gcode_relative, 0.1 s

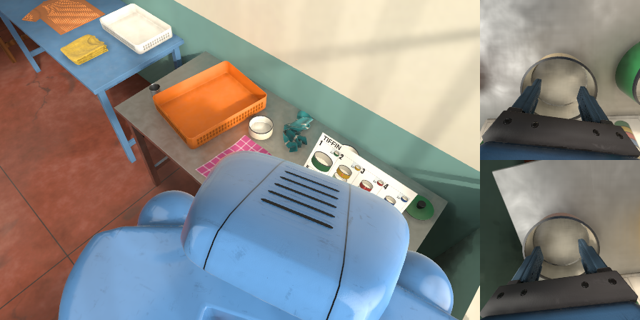R 340 -349 48, -1 0 -100, 45 89 0, 68. L 476 -129 48, -1 0 -100, 66 75 0, 69. Base. Camera -133 16 1298, 56 17 -81, 28 -96 -1

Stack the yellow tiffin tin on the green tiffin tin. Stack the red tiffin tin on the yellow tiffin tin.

T1 G91 G1 X-0.3 Y0.5 Z-5.5 A-0.1 B-0.2 C0.0 S93.8
T2 G91 G1 X0.1 Y0.0 Z-5.4 A0.1 B-0.2 C0.0 S94.0
